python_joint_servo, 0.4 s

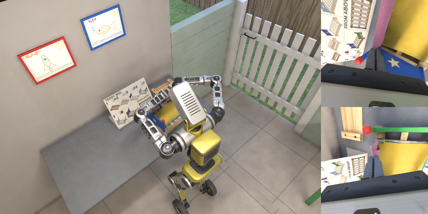R joints 99 48 -96 100 76 -76 126, 541 -215 219, 42 -1 -91, -86 -33 -39, 2. L joints 103 2 -101 83 75 -87 -1, 518 -21 220, 47 19 -86, -86 -9 -49, 2. Torso joints 400. Base. Camera -561 621 1606, 56 -36 -75, -60 -79 -7
right.servo_j([1.734, 0.832, -1.672, 1.749, 1.330, -1.321, 2.196])
right.gripper.move(0.002)
left.servo_j([1.804, 0.042, -1.769, 1.444, 1.303, -1.525, -0.014])
left.gripper.move(0.002)
torso.move(0.400)
base.move(0.000, 0.000, 0.000)

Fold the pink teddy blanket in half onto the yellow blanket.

right.servo_j([1.722, 0.910, -1.675, 1.897, 1.271, -1.316, 2.281])
right.gripper.move(0.003)
left.servo_j([1.805, 0.047, -1.784, 1.572, 1.261, -1.555, 0.115])
left.gripper.move(0.003)
